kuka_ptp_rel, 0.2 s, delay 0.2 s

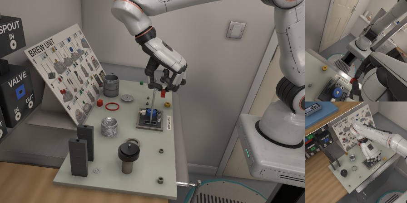R joints -9 27 83 -50 137 131, 517 63 1003, -1 0 -100, -99 -11 0, 1, tips 24 49 155, 26 80 157, 9 64 89, -14 60 80, -31 60 72. Torso joints 478. Base. Camera 497 716 1342, 7 -86 -51, -98 -15 12

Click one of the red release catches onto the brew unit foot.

PTP_REL {A1 0.08, A2 1.42, A3 1.29, A4 2.58, A5 -4.35, A6 2.48}
GRIP(0.0)
